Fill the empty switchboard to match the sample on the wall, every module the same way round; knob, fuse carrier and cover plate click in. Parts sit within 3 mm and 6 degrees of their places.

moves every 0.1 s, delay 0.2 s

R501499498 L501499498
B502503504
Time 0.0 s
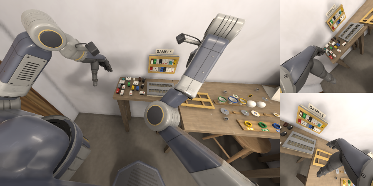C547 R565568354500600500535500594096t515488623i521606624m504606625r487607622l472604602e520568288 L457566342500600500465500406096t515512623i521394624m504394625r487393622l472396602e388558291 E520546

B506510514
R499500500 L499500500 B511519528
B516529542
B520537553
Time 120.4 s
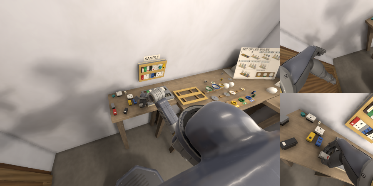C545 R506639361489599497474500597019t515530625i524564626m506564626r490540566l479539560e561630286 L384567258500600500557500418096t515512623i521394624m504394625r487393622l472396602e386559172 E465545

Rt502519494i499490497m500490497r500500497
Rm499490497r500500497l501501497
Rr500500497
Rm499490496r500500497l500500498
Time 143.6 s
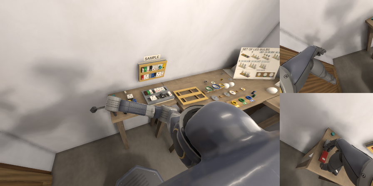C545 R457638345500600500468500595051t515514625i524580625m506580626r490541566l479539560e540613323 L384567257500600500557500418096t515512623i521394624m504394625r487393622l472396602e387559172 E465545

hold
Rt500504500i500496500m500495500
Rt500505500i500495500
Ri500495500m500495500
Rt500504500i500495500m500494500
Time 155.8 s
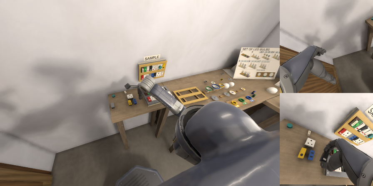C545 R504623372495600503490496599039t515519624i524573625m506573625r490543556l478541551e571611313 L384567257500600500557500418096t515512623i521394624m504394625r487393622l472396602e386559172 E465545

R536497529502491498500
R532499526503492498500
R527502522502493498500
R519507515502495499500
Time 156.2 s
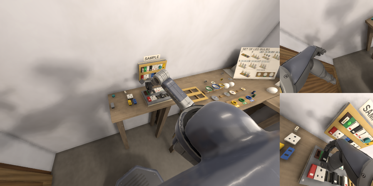C545 R520622386497600506475494597039t515519624i524573625m506573625r490543556l478541551e580607310 L384567257500600500557500418096t515512623i521394624m504394625r487393622l472396602e386559172 E465545

R510513507501497500500e503502494
R504515502
R501512500
R500507499501500499500
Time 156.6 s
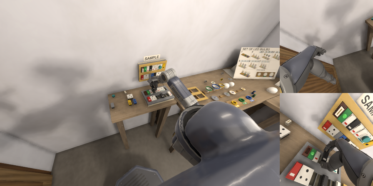C545 R529626394498600508467492594039t515519624i524573625m506573625r490543556l478541551e582606308 L384567257500600500557500418096t515512623i521394624m504394625r487393622l472396602e386559172 E465545

hold
hold
hold
hold
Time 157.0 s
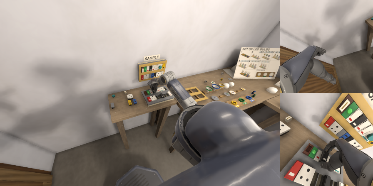C545 R529629394499600508467492594039t515519624i524573625m506573625r490543556l478541551e582608306 L384567257500600500557500418096t515512623i521394624m504394625r487393622l472396602e386559172 E465545

hold
R500500499
hold
R500499499
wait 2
R501501500
R501503501
R501504501
R501503500500499500500
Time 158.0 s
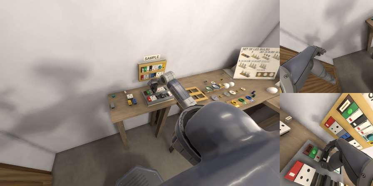C545 R529630394499600508467492594039t515519624i524573625m506573625r490543556l478541551e582608306 L384567257500600500557500418096t515512623i521394624m504394625r487393622l472396602e386559172 E465545

R499501498
R498500497
R499500496
R501500497499500501500
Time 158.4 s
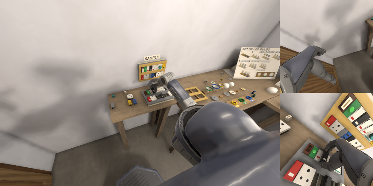C545 R529631394499600508466492594039t515519624i524573625m506573625r490543556l478541551e582609306 L384567257500600500557500418096t515512623i521394624m504394625r487393622l472396602e386559172 E465545

R502501499496500504500
R503502501493500506500
R503503502492500506500
R503503502493500505500
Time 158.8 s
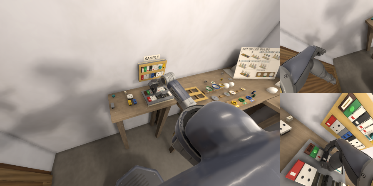C545 R529631394497600506466493594039t514519624i524573625m506573625r490543556l478541551e582609306 L384567257500600500557500418096t515512623i521394624m504394625r487393622l472396602e386559172 E465545

R502502501496500503500
hold
hold
R500504499t501509499i500495500m500496499
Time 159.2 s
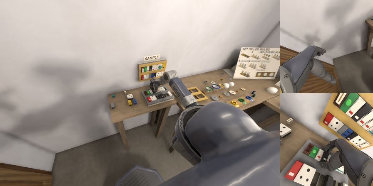C545 R530632395489599496466500594039t514519624i524573625m506573625r490543556l478541551e581607308 L384567257500600500557500418096t515512623i521394624m504394625r487393622l472396602e386559172 E465545

R500507499t500499500i500499500m500499500
R500507499t500499500i500502500m500502500
Rt500497500i500503500m500503500
Rt500497500i500504500m500504500
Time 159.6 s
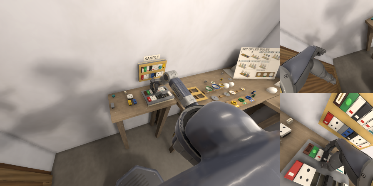C545 R530633395489599497467500594040t514518624i524574625m506573625r490543556l478541551e581608308 L384567258500600500557500418096t515512623i521394624m504394625r487393622l472396602e386559172 E465545

Rt500496500i500504500m500507501r500499502l500499501
Rt501497500i500503500m500507501r500497503l501498505
Rt501499500i500502500m500507501r500498506l500499504
R501499499r500499504l500499503
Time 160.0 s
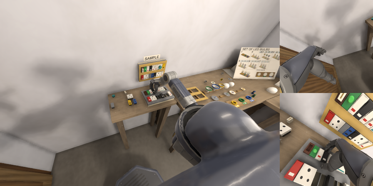C545 R530634395489599496466500594047t514515625i524578625m506576625r490542556l478541551e581608308 L384567258500600500557500418096t515512623i521394624m504394625r487393622l472396602e386559172 E465545

R501491499m501505501l500499504e504494503
R499483499r500500502l501499504e504490506
R488480494m500499500l501500504e501492508
R476482489m500497500r500500502
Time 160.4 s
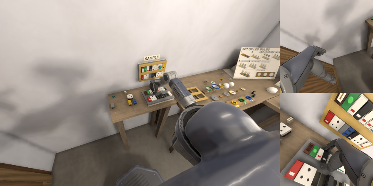C545 R530633394489599496467500594052t515514624i524579625m506582626r490540561l478539556e582607308 L384567257500600500557500418096t515512623i521394624m504394625r487393622l472396602e386559172 E465545

R465490484501500499500r500500502
R456496481501500498500r500500502
R453500479500499498500r500500502e484501513
R453501479500499498500e483499515
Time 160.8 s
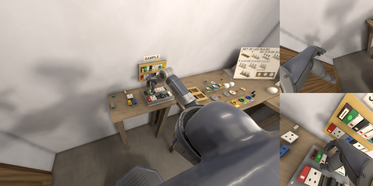C545 R520626390490599497467500594052t515514624i524579625m507581626r490540564l479539559e580605312 L384567257500600500557500418096t515512623i521394624m504394625r487393622l472396602e386559172 E465545

R454500479501500498500e480500516
R454500479501500498500e476500517
R453501479e474498518
R453501479501499499500
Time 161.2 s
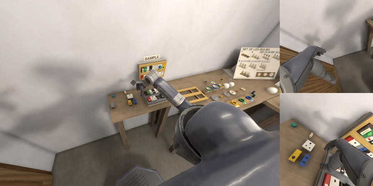C545 R499626381494600498466500594051t515514624i524579625m507580626r490540566l479539560e572606318 L384567257500600500557500418096t515512623i521394624m504394625r487393622l472396602e386559172 E465545

R454501479501499498500
R454501479
R454500480501500498500e463492516
R455500480e462489515
